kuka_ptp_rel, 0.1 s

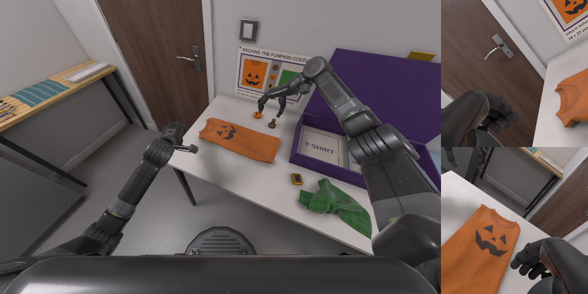R joints 71 33 -53 56 91 -79 -47, 599 -223 988, -7 4 -100, 45 89 0, 63, tips 15 8 125, 21 86 126, 4 86 125, -12 87 122, -27 89 109. L joints 15 23 -25 118 -5 -65 35, 509 171 917, 42 -1 -91, -91 1 -42, 63, tips 15 -8 124, 21 -86 125, 4 -86 125, -13 -87 122, -28 -89 109. Torso joints 337. Base. Head 0 52. Camera 72 0 1421, 61 0 -80, 0 -100 0

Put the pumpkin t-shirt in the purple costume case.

R: PTP_REL {A1 0.04, A2 -0.09, A3 -0.01, A4 -0.21, A5 0.00, A6 -0.01, A7 -0.10}
R: GRIP(63.6)
L: PTP_REL {A1 0.05, A2 -0.02, A3 -0.01, A4 -0.10, A5 0.03, A6 0.03, A7 -0.01}
L: GRIP(63.8)
SET_base({forward 0.3, left -21.9, turn_left 3.20})
